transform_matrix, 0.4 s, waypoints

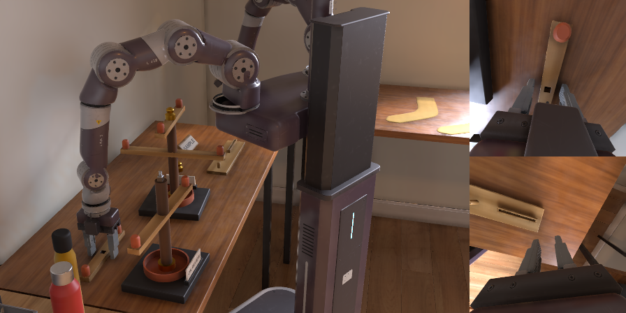R 449 -230 103, 0 0 -100, 85 -52 1, 30. L 190 544 18, 0 -1 -100, 84 54 0, 52. Base. Camera -903 1137 856, 64 -63 -43, -70 -71 -1
right matrix: 0.522 0.853 0.004 0.449 0.853 -0.522 -0.005 -0.230 -0.002 0.006 -1.000 0.103; gripper: 0.030
left matrix: -0.536 0.844 0.002 0.190 0.844 0.536 -0.005 0.544 -0.006 -0.001 -1.000 0.018; gripper: 0.052
base: 0.000 0.000 0.000

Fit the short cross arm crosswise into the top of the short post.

right matrix: 0.523 0.853 0.004 0.449 0.853 -0.522 -0.004 -0.230 -0.002 0.006 -1.000 0.103
left matrix: -0.536 0.845 0.003 0.189 0.845 0.536 -0.003 0.544 -0.004 0.001 -1.000 0.013
